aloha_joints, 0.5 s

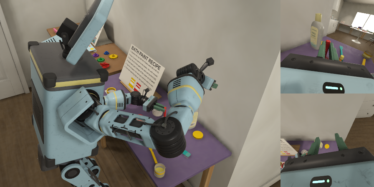R joints 133 66 -107 114 69 -53 -134, 560 -307 488, 80 16 -57, 21 -98 1, 50. L joints 27 -3 -12 70 94 -49 84, 533 -16 124, 49 -87 0, -87 -49 0, 13. Torso joints 499. Base. Camera -165 -948 1127, 39 69 -61, 87 -49 0
[0.472, -0.051, -0.207, 1.225, 1.645, -0.847, 1.461, 0.11, 2.324, 1.150, -1.867, 1.987, 1.210, -0.918, -2.345, 0.45, 0.499, 0.000, 0.000, 0.000]

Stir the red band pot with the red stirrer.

[0.505, -0.087, -0.213, 1.169, 1.640, -0.832, 1.436, 0.00, 2.324, 1.149, -1.866, 1.988, 1.209, -0.920, -2.343, 0.45, 0.499, 0.000, 0.000, 0.000]
